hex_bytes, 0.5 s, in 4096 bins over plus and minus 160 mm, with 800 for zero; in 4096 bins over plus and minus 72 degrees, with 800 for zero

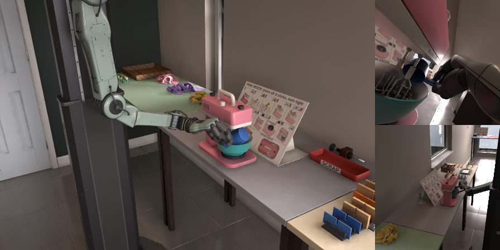R 146 626 1290, 65 67 -36, 53 -74 -42, 2, tips 19 45 148, 30 66 149, 7 66 149, -13 51 67. Base. Camera 1549, -1 39 92, 100 3 0

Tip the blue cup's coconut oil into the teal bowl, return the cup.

7FB7B87A387B78E866FFF800800800800800800800800800800800800800800800
